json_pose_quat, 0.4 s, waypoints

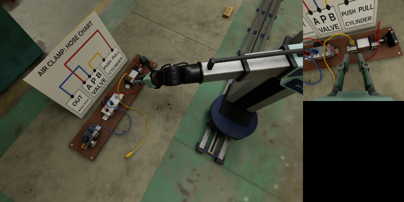R 459 -732 104, 1 -66 -75, -98 13 -12, 24. Base. Camera 773 -520 793, -34 -14 -93, -49 87 4
{"arm": {"position": [0.459, -0.732, 0.104], "rotation": [0.222, 0.602, -0.717, 0.273], "gripper": 0.024}, "base": [0.000, 0.000, 0.000]}

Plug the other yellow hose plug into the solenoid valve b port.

{"arm": {"position": [0.469, -0.686, 0.123], "rotation": [0.121, 0.494, -0.821, 0.258]}, "base": [-0.001, 0.000, 0.000]}
